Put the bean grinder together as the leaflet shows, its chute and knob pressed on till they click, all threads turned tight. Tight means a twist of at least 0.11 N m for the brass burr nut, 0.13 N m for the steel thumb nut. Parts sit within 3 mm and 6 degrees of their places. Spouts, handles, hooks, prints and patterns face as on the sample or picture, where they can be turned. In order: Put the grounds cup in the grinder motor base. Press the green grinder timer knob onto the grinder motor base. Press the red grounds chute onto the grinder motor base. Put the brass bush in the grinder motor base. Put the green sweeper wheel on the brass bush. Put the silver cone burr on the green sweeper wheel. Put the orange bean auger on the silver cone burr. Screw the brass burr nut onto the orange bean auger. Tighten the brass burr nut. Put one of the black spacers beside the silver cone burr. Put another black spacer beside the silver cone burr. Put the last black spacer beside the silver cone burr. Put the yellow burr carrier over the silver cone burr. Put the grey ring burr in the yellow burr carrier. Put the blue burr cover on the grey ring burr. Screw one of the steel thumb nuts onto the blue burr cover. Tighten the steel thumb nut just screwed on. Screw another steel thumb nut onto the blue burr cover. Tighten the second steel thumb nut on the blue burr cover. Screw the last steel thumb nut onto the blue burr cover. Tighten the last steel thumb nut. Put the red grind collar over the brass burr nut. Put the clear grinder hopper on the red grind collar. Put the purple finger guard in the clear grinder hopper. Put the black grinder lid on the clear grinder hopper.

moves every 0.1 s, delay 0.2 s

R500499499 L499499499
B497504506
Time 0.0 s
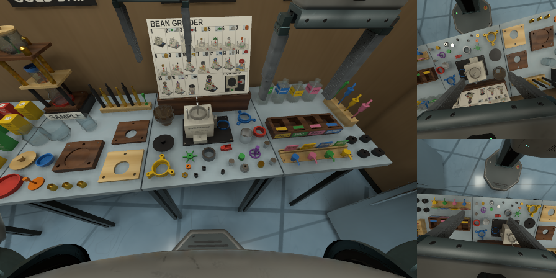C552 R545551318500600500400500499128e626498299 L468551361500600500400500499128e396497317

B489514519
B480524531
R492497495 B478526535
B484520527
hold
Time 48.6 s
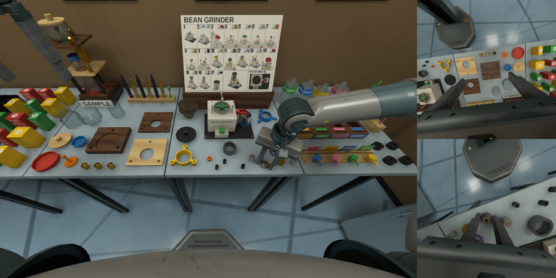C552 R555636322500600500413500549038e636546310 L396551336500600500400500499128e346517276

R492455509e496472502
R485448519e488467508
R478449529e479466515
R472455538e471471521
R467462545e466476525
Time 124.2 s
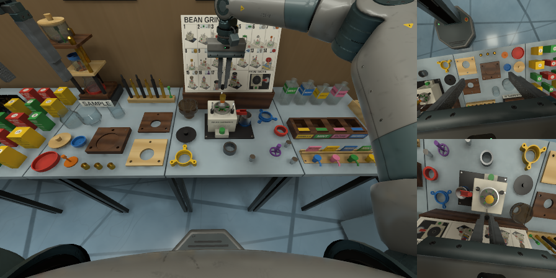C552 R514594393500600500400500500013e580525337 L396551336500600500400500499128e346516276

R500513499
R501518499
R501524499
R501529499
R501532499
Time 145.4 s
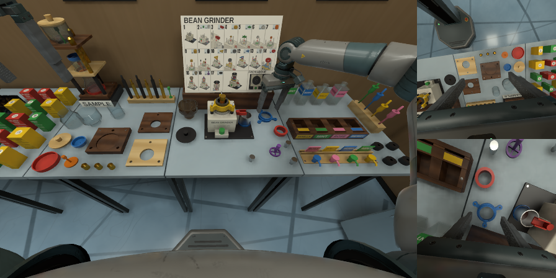C552 R571625391500600499402500479084e620542323 L396552336500600500400500499128e346517276

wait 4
R500499498
hold
hold
hold
R501505499
R501512500
R501521500
R500526500501500500500
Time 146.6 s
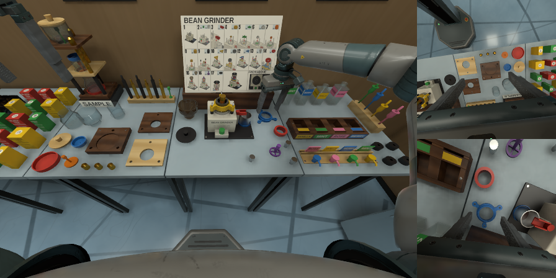C552 R571626391500600499402500479084e621543323 L396552336500600500400500499128e346517276

R500524499
R500519499
hold
R501505499
hold
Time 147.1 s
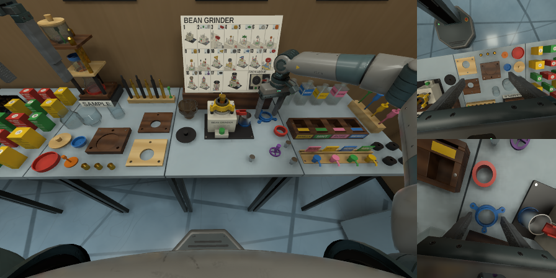C552 R571635391500600500402500479084e620548323 L396552336500600500400500499128e346517276

R501500499
R501499499500500500480
hold
R500499499
hold
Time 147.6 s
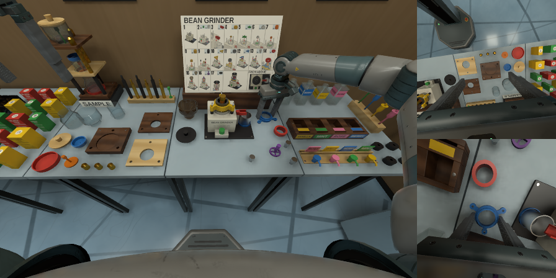C552 R571636391500600500402500479067e620548323 L396552336500600500400500499128e346517276

R500499499500500500496
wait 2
R500491499
R500480499
R500461499
R500445498e500473498
R495433497e497465498
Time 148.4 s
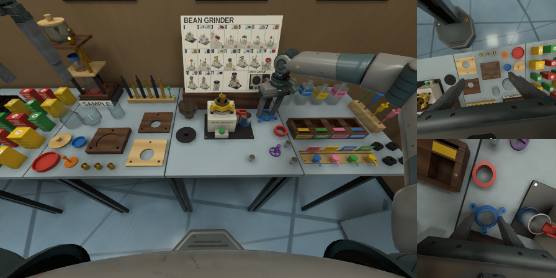C552 R571633391500600500402500479067e620547323 L396552336500600500400500499128e346517275

R488430496
R474435493500502500500
R459443491500504500500
R446456488500505500500
R438465487499507500500
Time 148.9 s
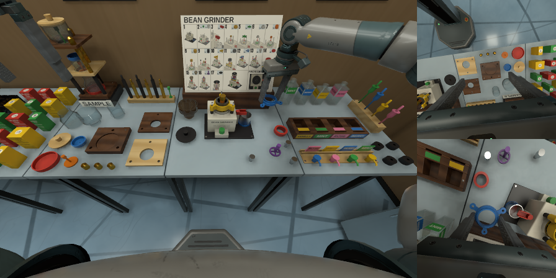C552 R564605390500600501402500481067e618532323 L396551336500600500400500499128e346517276

R433472486499508500500e459480518
R431475486500509500500
R431475485500508500500
R431477485500508500500
R434482486500507501500
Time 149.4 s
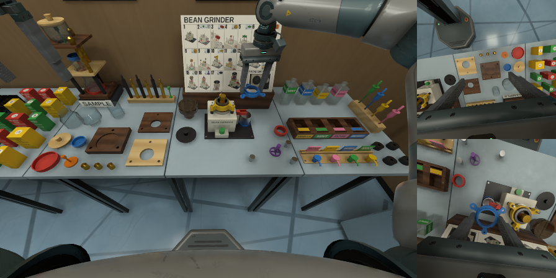C552 R538593385500600500400500491067e603523329 L396551336500600500400500499128e346517276

R438489487500507501500e454490513
R454501489
R471509493
R487510496
hold
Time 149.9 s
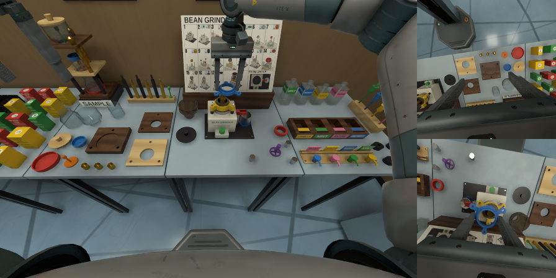C552 R516590381500600500400500499067e589519334 L396551336500600500400500499128e346517276

hold
hold
hold
R501505499
R501511499
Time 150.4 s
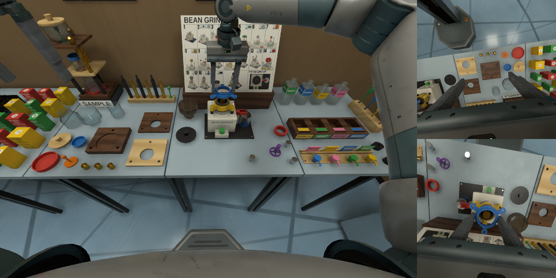C552 R514592381500600500400500500067e586521335 L396551336500600500400500499128e346517276

R502516499
R502517499
R501515499
R501512499
R501510499
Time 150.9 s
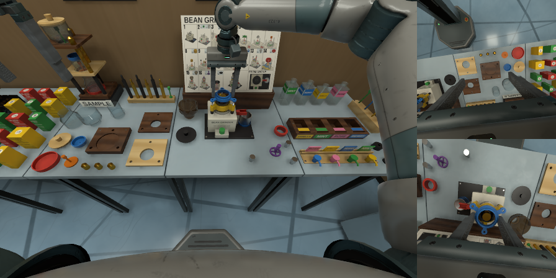C552 R514598381500600500400500499067e587524335 L396551336500600500400500499128e346517276

R501509499
R501509499
R501508499
R501506499
hold
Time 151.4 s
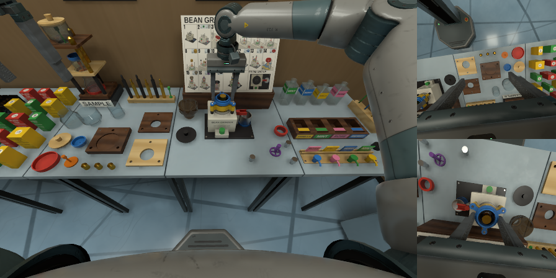C552 R514602381500600500400500499067e587526336 L396551336500600500400500499128e346517276

hold
hold
hold
R501500499500500500510
R501500499500500500507
R501498499
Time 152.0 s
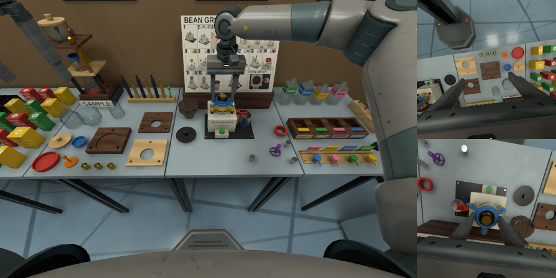C552 R514603381500600500400500499072e587527336 L396551336500600500400500499128e346517276

R501491499
R502482498
R506469494
R513461489
R526467479500498500500e525479486
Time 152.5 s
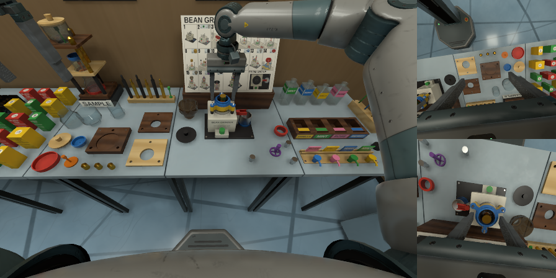C552 R514600381500600500400500499074e587526336 L396551336500600500400500499128e346517276

R538481470500497500500e539486482
R547499462500495500500
R551511459500495500463
R552518458500494500500
R552521457499494500500
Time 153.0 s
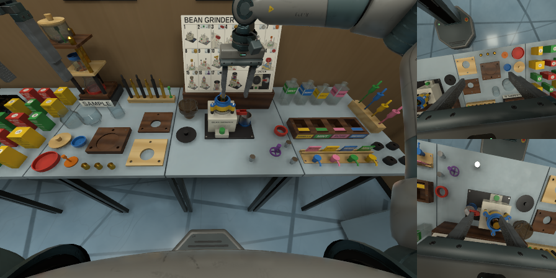C552 R526591371500600501400500496073e599519330 L396551336500600500400500499128e346517276

R553523457499493500500
R553523456499493500500e552515468
R553523457499493499500
R553522457499493499500
R552522457499493500500
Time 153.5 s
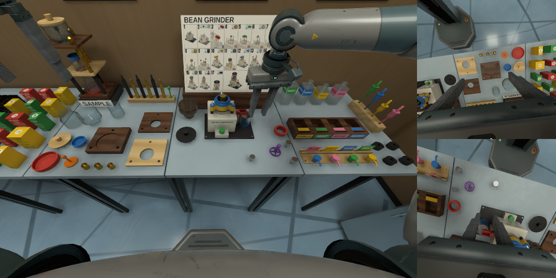C552 R549601352500600501401500486037e626525315 L396551336500600500400500499128e346517276

R552523457499494500500
R553523457500494500500e546520451
R552524457500495500500
R550525459500495500500
R545528462499496499500
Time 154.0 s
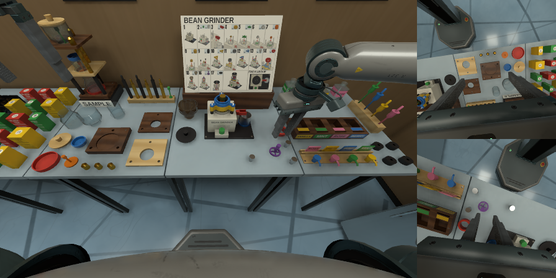C552 R570611336500600501403500477037e645534296 L396551336500600500400500499128e346517276

R534527471499497499500
R521523481
R510515491
R504507496
hold
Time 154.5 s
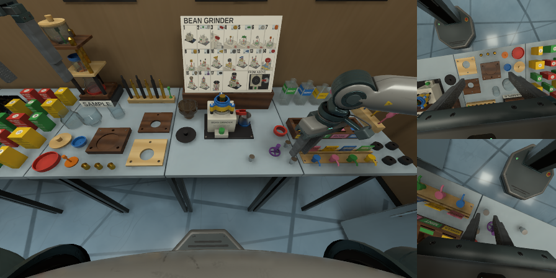C552 R583621325500600500404500473037e655542282 L396551336500600500400500499128e346517276

hold
hold
hold
R499505499
R499512499
R499521499
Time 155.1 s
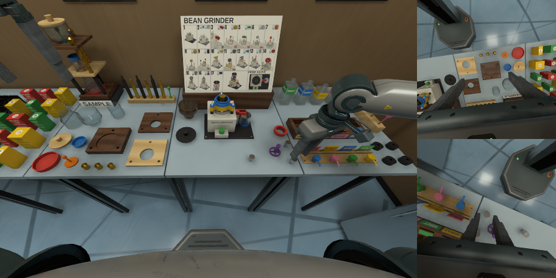C552 R583622325500600500404500473037e655542282 L396552336500600500400500499128e346517276

R499525499
R499523499
R500518499e500503503
R500510499501500501500
hold
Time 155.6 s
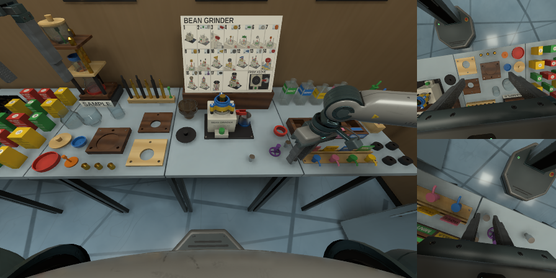C552 R582631325500600500404500473037e654546284 L396552336500600500400500499128e346517276

hold
hold
hold
R500500499500500500481
hold
hold
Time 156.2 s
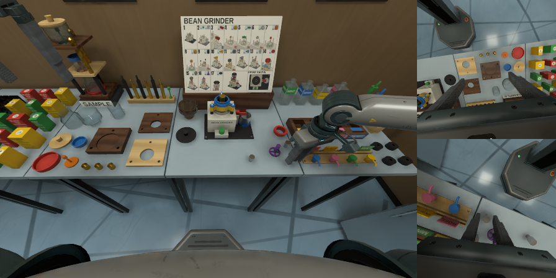C552 R583632325499600500404500473037e655546283 L396552336500600500400500499128e346517276

R500499499
hold
R500499499500500500496
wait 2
R500491500
R499480501
R493463506
R486451512
R475448523500498500500
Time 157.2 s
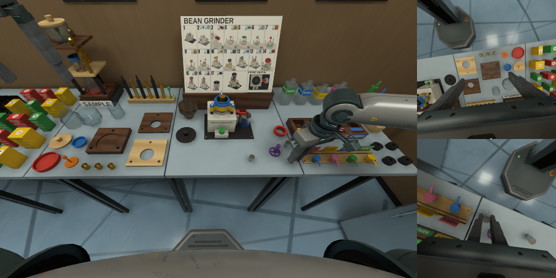C552 R582630325500600500404500474021e655545283 L396552336500600500400500499128e346517276

R465453533500497500500e469470543
R456462541500495500500
R451468546500495500500
R449473548500494500500
R448475548500494500500
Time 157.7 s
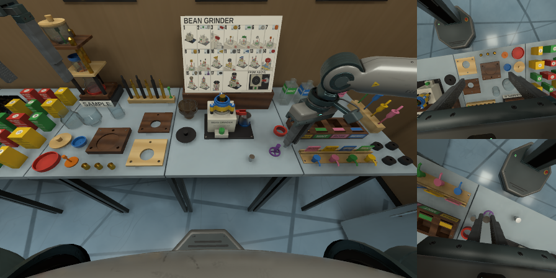C552 R573612335500600500404500471021e647535295 L396551336500600500400500499128e346517276

R448476548501494500500e448482547
R448476548501493500500e445483544
R449476549501493500500e444484540
R449476549501493500500
R449476549501494501500
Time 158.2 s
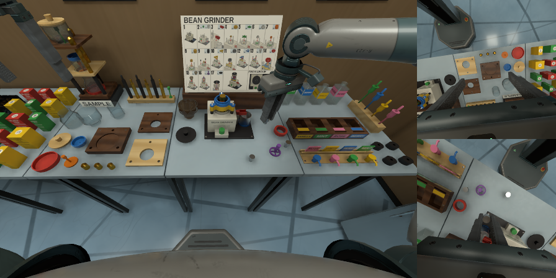C552 R552602355500600499407500463021e627527315 L396551336500600500400500499128e346517276

R449476549501494501500
R449476548501494501500
R450477548501494500500
R451482547501495500500
R454489543501496500500
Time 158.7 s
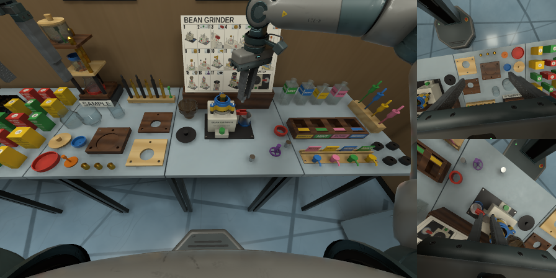C552 R529591377500600499411499454021e598522331 L396551336500600500400500499128e346517276

R466501532502497500500
R480510520e470507509
R492511510
hold
hold
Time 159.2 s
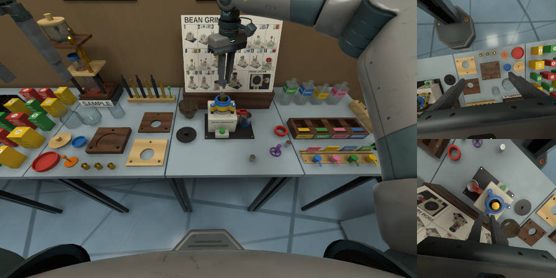C552 R515590391500600500414500449021e581523337 L396551336500600500400500499128e347516275

hold
hold
R500503499
R501507499499500500500
R501510499
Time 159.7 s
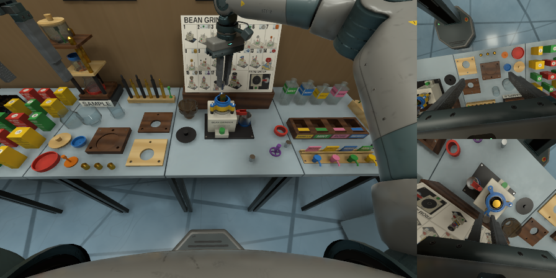C552 R514591392500600500414500449021e580524337 L396551336500600500400500499128e346517276

R501510499
R501509499
R501508498
R501506498
hold
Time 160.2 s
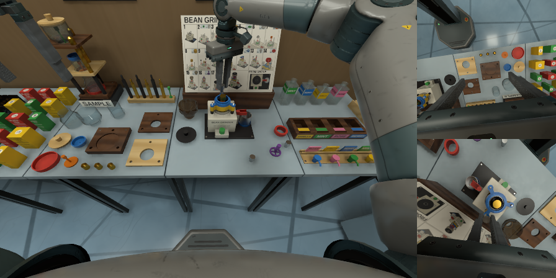C552 R514595392500600499414500449021e580526338 L396551336500600500400500499128e346517276

hold
hold
R500501499500519501504
R500501499500538501500
R500501499500558500500
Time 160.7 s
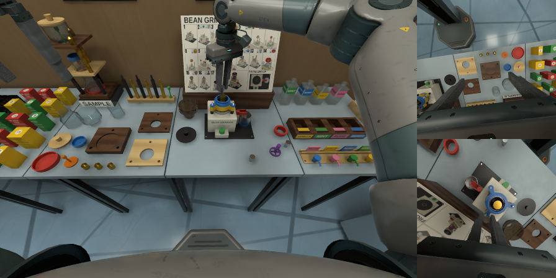C552 R514596392500600500412500453021e580526338 L396551336500600500400500499128e346517276

R500501499500568500500e495492499
R500501499500574500500
R500500499500576500500
R501500499500576500500
R500500499500577500500e494489498
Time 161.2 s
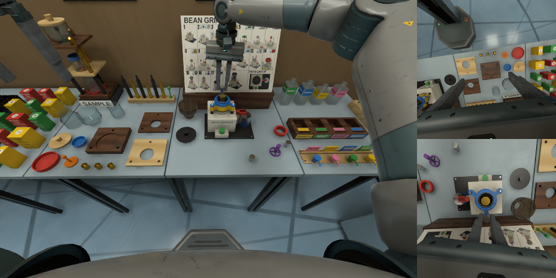C552 R514596392500600500404500529021e579524337 L396551336500600500400500499128e346517276

R500500498500577500500
R500500498500577500500
R500500498500577500500
R500500498500577500500e491488498
R500500498500577500500
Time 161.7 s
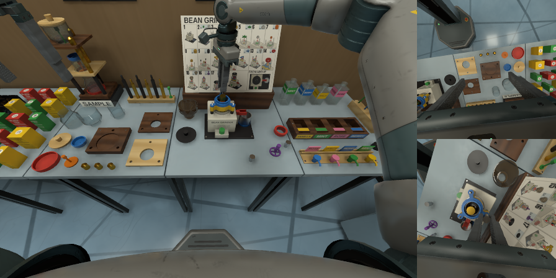C552 R514596392500600500478500598021e578519336 L396551336500600500400500499128e346517276

R500500498500577500500
R500500498499577500500e489487497
R500500498499577500500
R500500498499577500500
R500500498499576500500
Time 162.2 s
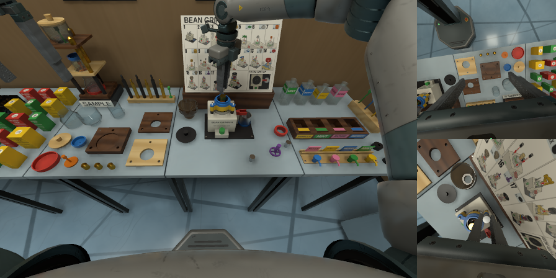C552 R514596392500600500581500559021e575512334 L396551336500600500400500499128e346517276

R500500498499576500500e485486496
R500500498500576500500
R500500498500577500500
R500500499500577500500
R500500499499576500500
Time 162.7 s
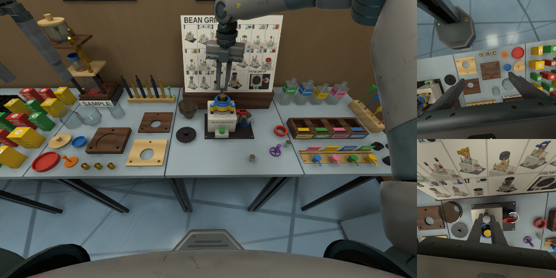C552 R514596392500600500595500468021e572507332 L396551336500600500400500499128e346517276

R500500499499576500500e478485494
R500500499499576500500
R500499499499574500500
R500499499500563500500e486495498
R500499499500549500500e496503502
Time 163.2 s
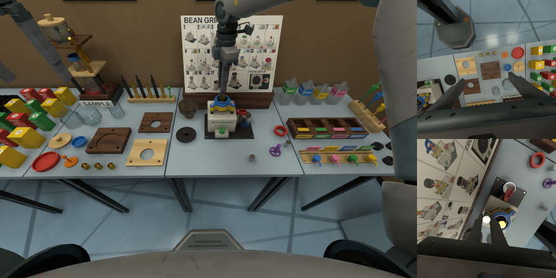C552 R514596392499600500508500400021e564498329 L396551336500600500400500499128e346517276

R500499499500531500500
hold
hold
hold
hold
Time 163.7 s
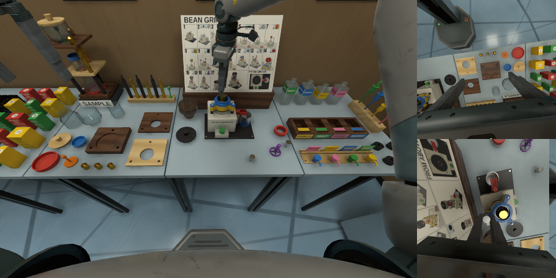C552 R514596392500600500464500407021e563498328 L396551336500600500400500499128e346516276

hold
R500499499500499500510
R500499499500499500507
hold
hold
R502499498500490500500e508511506
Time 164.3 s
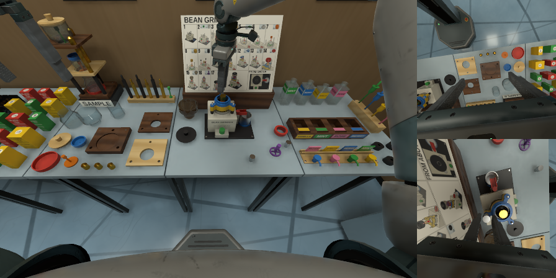C552 R514596392500600500464500407028e563498329 L396551336500600500400500499128e346516276

R502500498500472500500e521525512
R502500498500453500500
R502500499500438500500
R502499500500430501500
R501499499500426501500
